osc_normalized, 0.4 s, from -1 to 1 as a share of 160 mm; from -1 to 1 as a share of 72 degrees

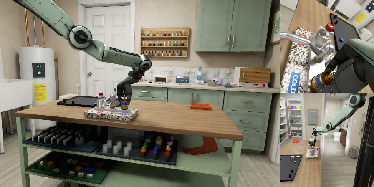R 549 -326 913, 0 0 -100, 31 95 0, 17, tips 19 30 148, 20 79 150, 8 53 88, -13 48 78. Base. Camera -402 -769 1143, 93 34 -17, 34 -94 2

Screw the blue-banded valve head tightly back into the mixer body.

[-0.001, 0.000, 0.001, 0.004, -0.001, -0.247, 0.98, 0.004, 0.026, -0.003, -0.002, -0.021, -0.010, -0.001, 0.002, -0.019, 0.000, 0.000, -0.023, 0.000, 0.000, 0.000]
